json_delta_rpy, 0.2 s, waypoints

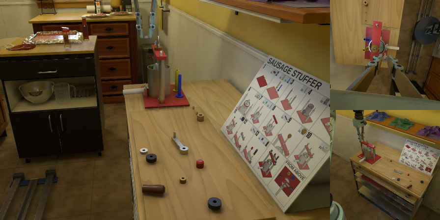R 783 349 1158, -1 -2 -100, -100 3 1, 22. Base. Camera 656 -946 1378, 14 90 -41, 99 -16 -1

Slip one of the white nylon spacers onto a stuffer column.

{"arm": {"position": {"x": 37.1, "y": 44.5, "z": 6.8}, "rotation": {"roll": 0.9, "pitch": -0.7, "yaw": -0.7}, "grip": 0.11}, "base": {"forward": 0.1, "left": 0.0, "turn_left": -0.1}}
